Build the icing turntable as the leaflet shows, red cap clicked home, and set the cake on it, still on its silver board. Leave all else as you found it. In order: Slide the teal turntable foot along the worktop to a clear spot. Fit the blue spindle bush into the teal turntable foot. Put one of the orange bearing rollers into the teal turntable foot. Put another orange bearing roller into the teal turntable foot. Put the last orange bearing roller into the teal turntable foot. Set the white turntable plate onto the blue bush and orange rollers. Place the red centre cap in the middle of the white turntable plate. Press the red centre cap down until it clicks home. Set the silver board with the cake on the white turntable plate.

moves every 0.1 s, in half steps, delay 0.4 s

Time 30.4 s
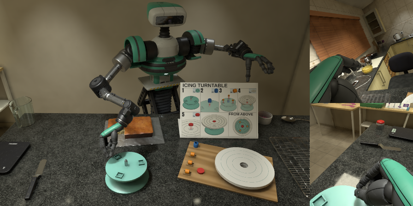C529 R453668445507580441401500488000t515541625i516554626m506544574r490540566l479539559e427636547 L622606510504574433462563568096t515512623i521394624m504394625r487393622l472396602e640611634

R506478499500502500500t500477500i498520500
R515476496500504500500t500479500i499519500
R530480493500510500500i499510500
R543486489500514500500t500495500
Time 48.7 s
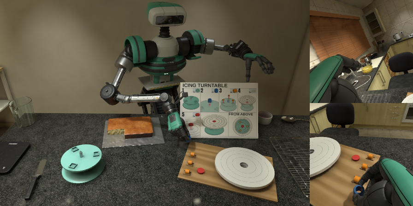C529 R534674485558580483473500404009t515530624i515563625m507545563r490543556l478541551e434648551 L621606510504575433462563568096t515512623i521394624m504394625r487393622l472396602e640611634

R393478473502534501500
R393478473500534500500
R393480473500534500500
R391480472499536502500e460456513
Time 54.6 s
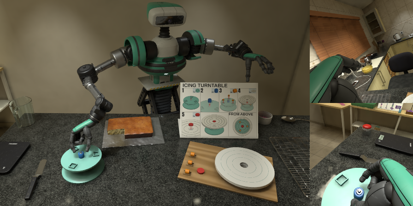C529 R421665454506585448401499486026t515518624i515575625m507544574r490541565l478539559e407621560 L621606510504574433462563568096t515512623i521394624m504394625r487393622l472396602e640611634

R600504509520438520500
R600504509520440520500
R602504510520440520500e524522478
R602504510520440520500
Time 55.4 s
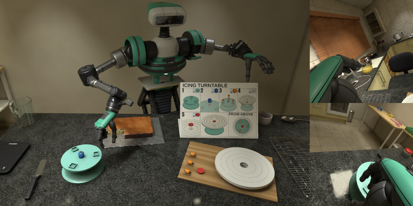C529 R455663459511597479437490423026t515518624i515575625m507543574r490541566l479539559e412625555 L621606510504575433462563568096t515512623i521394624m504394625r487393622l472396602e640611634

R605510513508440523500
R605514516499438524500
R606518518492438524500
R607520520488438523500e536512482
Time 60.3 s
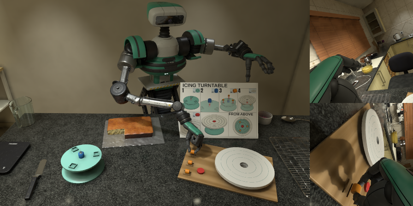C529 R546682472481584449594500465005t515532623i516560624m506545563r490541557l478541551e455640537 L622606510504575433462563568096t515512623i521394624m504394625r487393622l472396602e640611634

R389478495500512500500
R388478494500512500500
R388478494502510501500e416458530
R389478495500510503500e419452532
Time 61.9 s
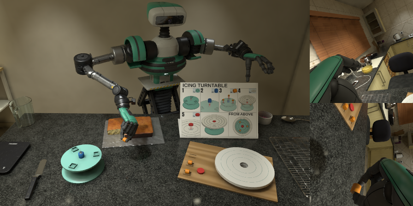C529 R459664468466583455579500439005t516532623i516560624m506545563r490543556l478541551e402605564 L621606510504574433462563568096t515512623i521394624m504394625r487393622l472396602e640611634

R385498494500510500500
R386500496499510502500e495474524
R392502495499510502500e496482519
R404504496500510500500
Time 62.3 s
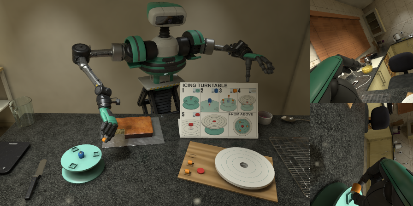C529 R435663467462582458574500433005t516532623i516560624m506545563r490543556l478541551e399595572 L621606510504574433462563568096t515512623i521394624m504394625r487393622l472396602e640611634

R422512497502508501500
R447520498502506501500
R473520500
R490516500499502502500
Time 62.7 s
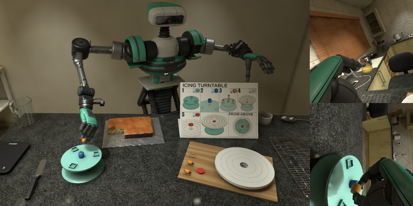C529 R416664466459582460570500428005t516532623i516560624m506545563r490543556l478541551e398590576 L621605510504574433462563568096t515512623i521394624m504394625r487393622l472396602e640611634

R500510500
hold
hold
hold
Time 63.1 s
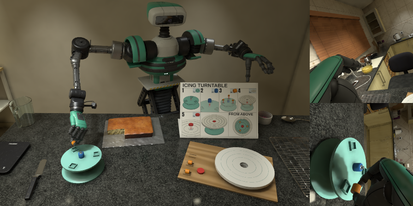C529 R409668466457582461568501426005t516532623i516560624m506545563r490543556l478541551e398590576 L621606510504575433462563568096t515512623i521394624m504394625r487393622l472396602e640611634

R500500500498500499500
R500502497500502497500
R498504496500504497500
R499508494497504498500
R500510497
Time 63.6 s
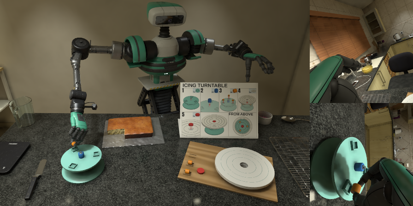C529 R409668466458582461568500426005t516532623i516560624m506545563r490543556l478541551e398591575 L621606510504575433462563568096t515512623i521394624m504394625r487393622l472396602e640611634

R501512498
R500510500
R500510500
R498508499
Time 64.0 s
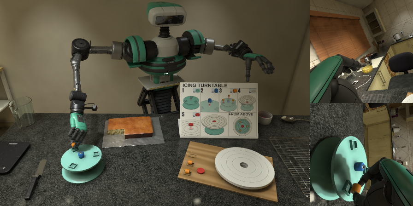C529 R409670465458582461566498425005t516532623i516560624m506545563r490543556l478541551e398592575 L621606510504575433462563568096t515512623i521394624m504394625r487393622l472396602e640611634

R500508500
Ri502485495
hold
hold
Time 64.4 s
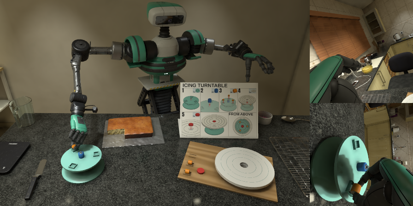C529 R409672465458582461566498425005t516532623i516560624m506545563r490543556l478541551e398593574 L621606510504575433462563568096t515512623i521394624m504394625r487393622l472396602e640611634

hold
Rt502512496i502488496
Rt500504499i500496499
Rt500499500i500501500
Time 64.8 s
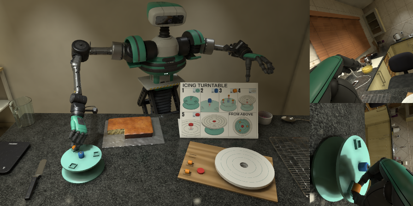C529 R409673465458582461566498425005t516533623i516560625m506545563r490543556l478541551e398593574 L621606510504575433462563568096t515512623i521394624m504394625r487393622l472396602e640611634

Rt500499500i500501500
Rt500498500i500502500
Rt500498500i500502500
Rt500495500i500505500m500500502r500499501l500499501
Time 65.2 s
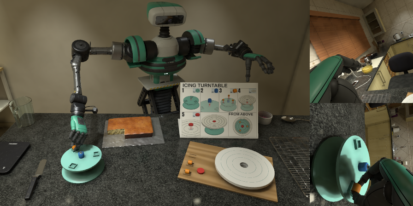C529 R409673465458582461566498425006t516531624i516561625m506545563r490543556l478541551e398593574 L621606510504575433462563568096t515512623i521394624m504394625r487393622l472396602e640611634

Ri499506500m500499506r500499502l500499504
Rt499496501m500498507r500498506l500499503
Rm500499507r500499504l501499506
R500498500m500500505r500497504
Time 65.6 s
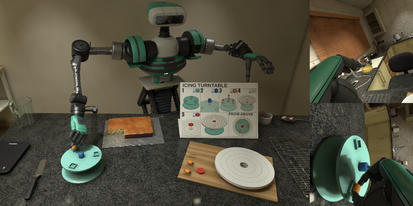C529 R409673465458582461566498425011t516529624i516564625m506545563r490543556l478541551e398593574 L621606510504575433462563568096t515512623i521394624m504394625r487393622l472396602e640611634

R500490500t500499500m500500502r500498503l501499504
R500478500t500497500i500502500m500500502r500499503
R504462501500498500500t500494500i500506500m500500502
R516452499501496498500
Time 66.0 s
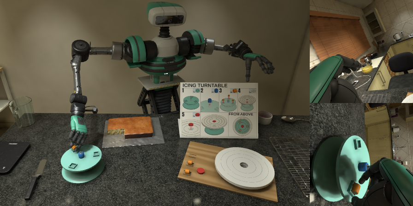C529 R409672465458582461566498425017t515525624i515569625m506543572r490540562l478539557e398593574 L621606510504575433462563568096t515512623i521394624m504394625r487393622l472396602e640611634

R541456498501494498500r500501501
R565468496500492500500r500501501
R591486495500488500500r500501501
R608498495502488501500
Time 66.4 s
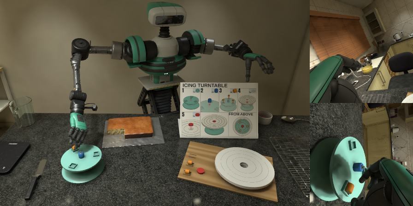C529 R410666465459582460567498426024t515520624i515574625m506543574r490539564l479539559e398590575 L621606510504575433462563568096t515512623i521394624m504394625r487393622l472396602e640611634

R616504494503488500500r500500501
R619504494500486500500
R619504494500486500500
R619504494500486500500
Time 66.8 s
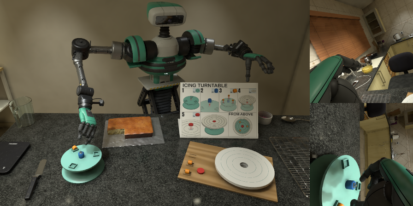C529 R427662464461582458572498431026t515519624i515575625m506543574r490540565l479539559e399593573 L621606510504575433462563568096t515512623i521394624m504394625r487393622l472396602e640611634

R616504494501486498500
R618506495501486498500
R618508495500486500500
R618510492500488500500
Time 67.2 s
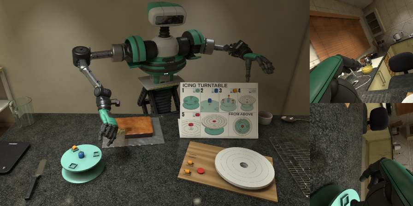C529 R451663463465582455578499437026t515519624i515575625m506543574r490540566l479539559e402603565 L621606510504575433462563568096t515512623i521394624m504394625r487393622l472396602e640611634

R616514494500488500500e554556448
R616516494501486498500e560552450
R615518496500486500500
R615520496500488500500
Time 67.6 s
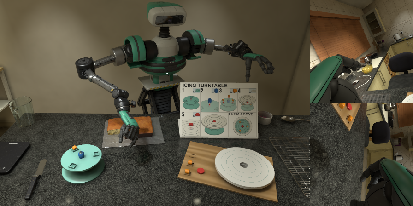C529 R475665461470583453583499445026t515519624i515575625m506543574r490540566l479539559e409617555 L621606510504575433462563568096t515512623i521394624m504394625r487393622l472396602e640611634

R615520496500488500500
R616520494500488500500
R615520496500486500500
R614520494500486500500
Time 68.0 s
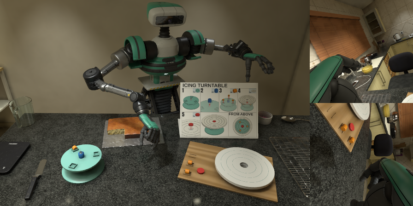C529 R502669460474583451588500453026t515519624i515575625m506543574r490540566l479539559e423627545 L621606510504574433462563568096t515512623i521394624m504394625r487393622l472396602e640611634

R609520494501488498500
R602522496500490497500
R580528497498490499500
R554530498
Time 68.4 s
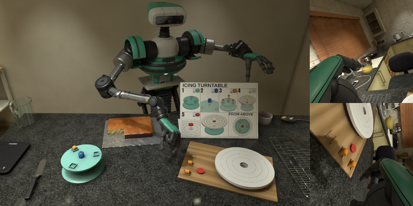C529 R522673459478584450592501461026t515519624i515575625m506543574r490540566l479539559e440634538 L621606510504575433462563568096t515512623i521394624m504394625r487393622l472396602e640611634

R526526499500496500500e522502497
R510518500
R500510500
hold
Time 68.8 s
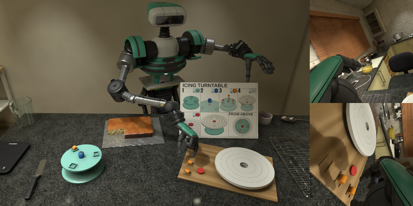C529 R540679458481584449594501467026t515519624i515575625m506543574r490540566l479539559e455638536 L622606510504575433462563568096t515512623i521394624m504394625r487393622l472396602e640611634

hold
hold
R502504501t500503500i500498500
R504510501t500505500i500496500
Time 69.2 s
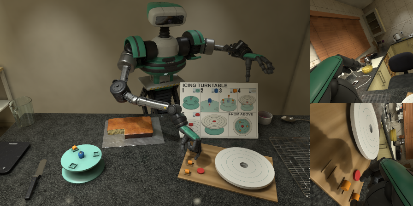C529 R541681458482584449594500467026t515519624i515575625m506543574r490540566l479539559e456638535 L621606510504575433462563568096t515512623i521394624m504394625r487393622l472396602e640611634

R509516502i500496500
R509520502t500501500i500499500
R506522502498500499500t500506499i500494499m500500499r500500499l500500499
R502522501t500502500i500498500m499500500r500501500l500500501
R499518502t500504500i500496500
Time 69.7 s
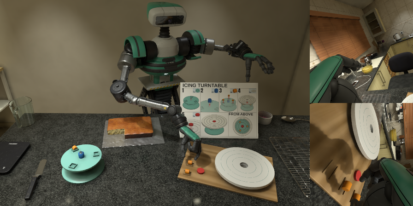C529 R541683458482584449594500467021t515522624i515573625m506543574r490540566l479539559e457638536 L621606510504575433462563568096t515512623i521394624m504394625r487393622l472396602e640611634

R499514502i500497500m500500501r500500501l500500501
Ri500498500
R500502500t501509498i501492498m500500498r500500498l501500498
Rt500501500i499500500m500501500r500500499l501500499
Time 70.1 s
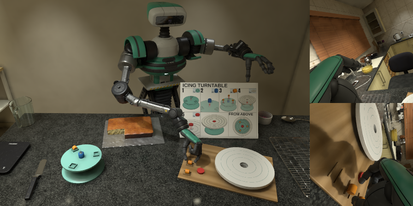C529 R543687458482584448594500467015t515526624i515569625m506543574r490540566l479539560e458640536 L622606510504575433462563568096t515512623i521394624m504394625r487393622l472396602e640611634

Rt500505499i500496499m500500499r500500499
Rt500510498i501491498m500500498r500500497l500501498
Rt501517494i502483494m500500497l500500497
Ri502485495m500500497r500500497l501500497
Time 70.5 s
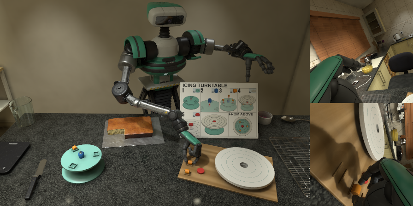C529 R542689459482584448594500467007t516531624i516564624m506543573r490540565l479539559e458640537 L621606510504575433462563568096t515512623i521394624m504394625r487393622l472396602e640611634

Rt502516495i503484495m500500497r500500497l501501498
Rm500500497l501501498
Ri502485495m500500497r500500497l500500498
Rm500500497l500500498
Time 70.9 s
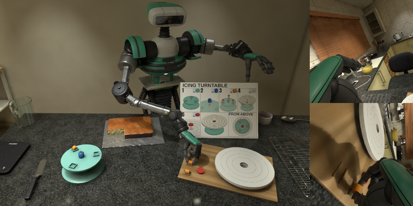C529 R542689458482584448594500467003t515534623i516562624m506543570r490540562l479539556e458640537 L621606510504575433462563568096t515512623i521394624m504394625r487393622l472396602e640611634

Rm500500497r500501497l500500498
R500498500
R500490500m500501498l500501498
R500478500
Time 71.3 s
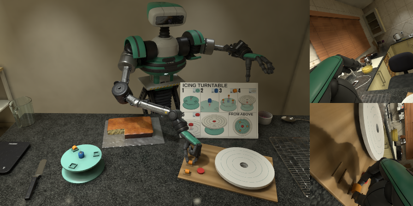C529 R542688458482584448594500467003t516534623i516562624m506543567r490540559l479540554e458640537 L621606510504575433462563568096t515512623i521394624m504394625r487393622l472396602e640611634

R493460500500498500500m500501498r499501499
R484448501500496500500
R460446500500492500500
R437450501500490500500r500502499l500501500
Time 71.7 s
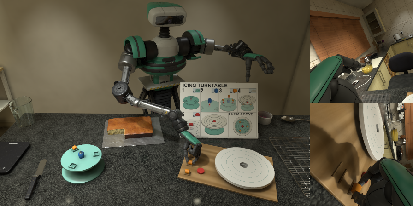C529 R542687458482584448594500467003t516534623i515562624m506544564r490541557l479541552e458640536 L621606510504575433462563568096t515512623i521394624m504394625r487393622l472396602e640611634

R408460499500486500500
R393468500500484500500
R384474499502484501500
R384474499502484501500
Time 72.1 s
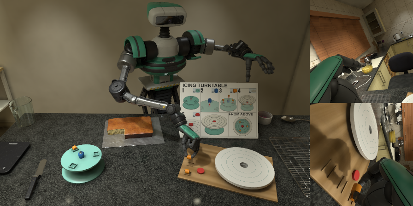C529 R537678458484583447596500471004t516534623i515562624m506545562r490542556l478541551e449636536 L622606510504574433462563568096t515512623i521394624m504394625r487393622l472396602e640611634

R384472499500482500500
R383474500500482500500
R381476499500484500500
R382480498500484500500
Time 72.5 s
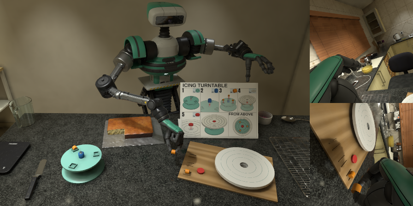C529 R516671458490583445598500481004t516534623i515562624m506545562r490543556l478542551e430629541 L621606510504574433462563568096t515512623i521394624m504394625r487393622l472396602e640611634

R381486499500484500500
R381490499500482500500
R380494498502482501500
R380494498501484498500
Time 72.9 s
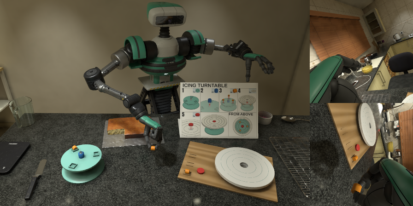C529 R493666458496583444600500493004t516534623i515562624m506545562r490543556l478542551e416621550 L621606510504574433462563568096t515512623i521394624m504394625r487393622l472396602e640611634

R380496498501484498500
R380496498500484500500
R385498497499482502500
R394502499499484502500
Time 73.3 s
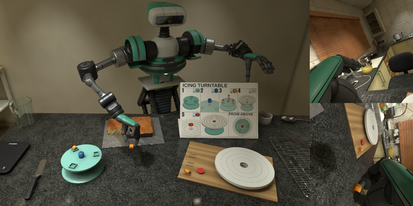C529 R469664458503582443600500505004t516534623i515562624m506545562r490543556l478542551e408615557 L621606510504574433462563568096t515512623i521394624m504394625r487393622l472396602e640611634

R418510499500488500500
R443518500500492500500e506504492
R470522500
R488518499
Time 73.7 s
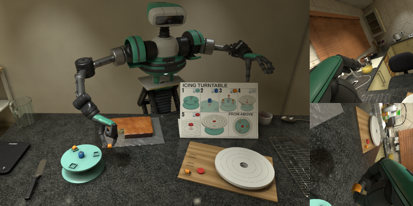C529 R446663457510582443599500517004t516534623i515562624m506545562r490543556l478542551e406613559 L621606510504574433462563568096t515512623i521394624m504394625r487393622l472396602e640611634

R500512500502498501500
hold
hold
hold
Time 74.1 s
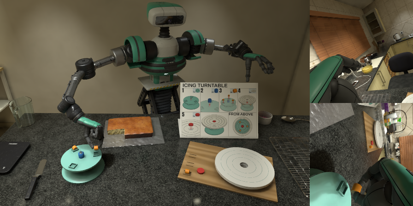C529 R435667457513582444598500521004t516534623i515562624m506545562r490543556l478542551e407614558 L621606510504575433462563568096t515512623i521394624m504394625r487393622l472396602e640611634

R499502502
R499504502500502500500
R499510502500504500500
R499512502
R499514502500502500500
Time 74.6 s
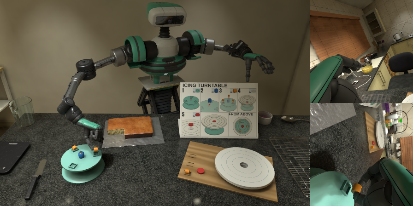C529 R435668457513582444597500522004t516534623i515562624m506545562r490543556l478542551e408615557 L621606510504574433462563568096t515512623i521394624m504394625r487393622l472396602e640611634

R499512502
R500512500
R500512500
R500510500
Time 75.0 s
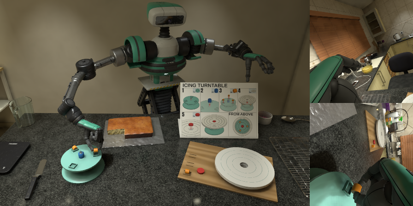C529 R435670457512582444598500521004t516534623i515562624m506545562r490543556l478542551e407615558 L621606510504575433462563568096t515512623i521394624m504394625r487393622l472396602e640611634

R500506500
hold
hold
R502500501
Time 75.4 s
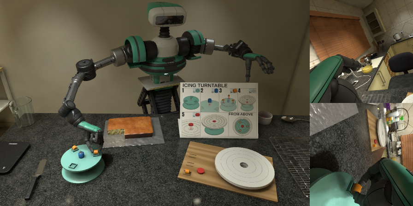C529 R435672457512582444598500520004t516534623i515562624m506545562r490543556l478542551e408616557 L621606510504575433462563568096t515512623i521394624m504394625r487393622l472396602e640611634

hold
hold
hold
hold
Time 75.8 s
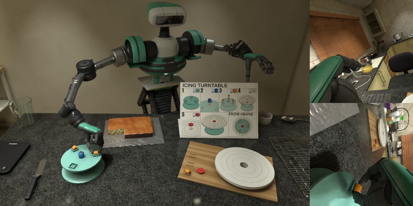C529 R435673457512582444598500520004t516534623i515562624m506545562r490543556l478542551e408616557 L621606510504574433462563568096t515512623i521394624m504394625r487393622l472396602e640611634

hold
R502500501
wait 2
Rt501508498i501492498
Rt501500500i500500501
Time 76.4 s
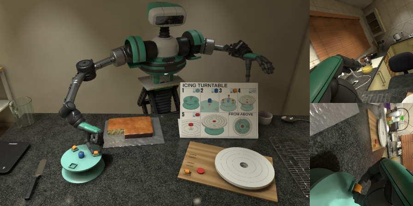C529 R435673457512582444598500520004t515534624i516562624m506545562r490543556l478542551e408616557 L621606510504575433462563568096t515512623i521394624m504394625r487393622l472396602e640611634

Rt500499500i500501500
Rt500499500i500502500
Rt500499499i500502499
Rt500498500i500503500
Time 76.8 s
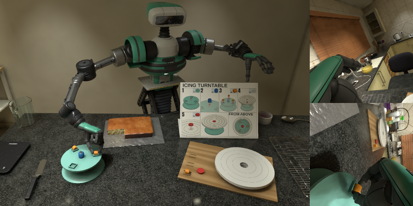C529 R435673458512582444598500520006t515532624i515562625m506545562r490543556l478542551e408616557 L621606510504574433462563568096t515512623i521394624m504394625r487393622l472396602e640611634

R500500500t501493500i500504500m500499504r500498503l501498502
Ri500504501m500499506r500499503l500499502
Rt500495501m500500506r500498506l501498506
Ri500502500m500500506l500500504
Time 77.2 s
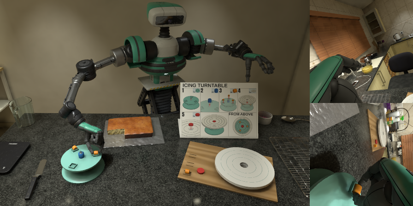C529 R435673458512582444598500520009t515531624i515565624m506545562r490543556l478542551e408616557 L621606510504575433462563568096t515512623i521394624m504394625r487393622l472396602e640611634

R500494500i500501500m500500505l500499502
R500486500m500499504r500500502l500500502
R503472500500502500500t500495499i500505500m500500502r500500502
R507458500500504500500i500506500m500500502r500500502
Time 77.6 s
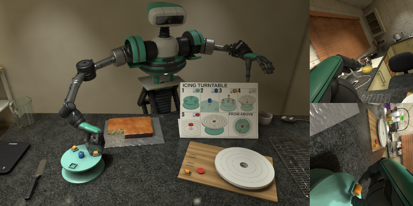C529 R435673458512582444598500520017t515524625i515569625m507544569r490541562l479540556e408616557 L621606510504575433462563568096t515512623i521394624m504394625r487393622l472396602e640611634

R524454498500506500500t500495500r500500502l500500501
R546460494500508500500
R572474491500512500500l501500501
R594490487500514500500r500499501
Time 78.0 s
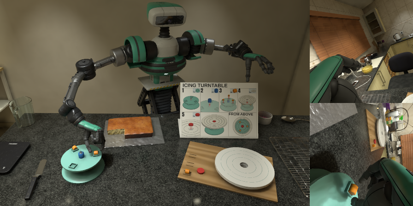C529 R436668457511582444598500519023t515521624i515573625m507543573r490541564l478540558e407614558 L621606510504575433462563568096t515512623i521394624m504394625r487393622l472396602e640611634

R610502486500516500500
R613504484500516500500l500499501
R615504486500516500500
R615504486500516500500
